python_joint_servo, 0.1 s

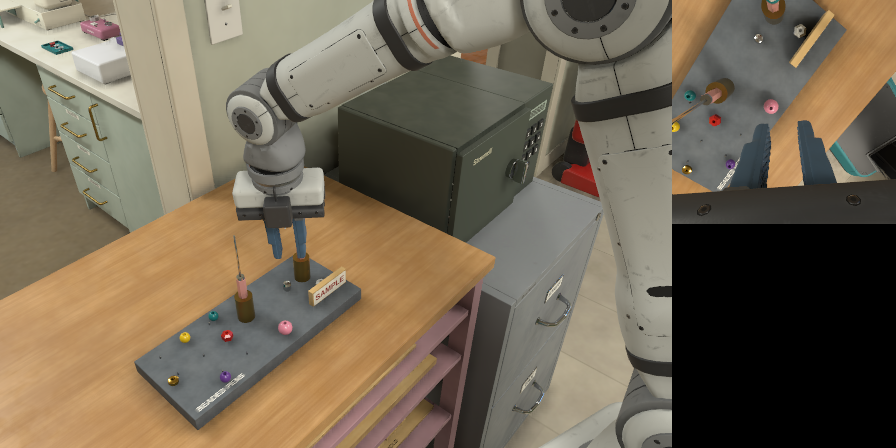R joints -26 19 105 -7 55 61, 517 200 183, 6 -9 -99, -51 -86 4, 22. Torso joints 488. Camera -66 443 688, 71 -38 -60, -49 -87 -2
arm.servo_j([-0.461, 0.336, 1.835, -0.130, 0.958, 1.066])
arm.gripper.move(0.022)
torso.move(0.488)

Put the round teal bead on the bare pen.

arm.servo_j([-0.537, 0.448, 1.738, -0.157, 0.945, 1.265])
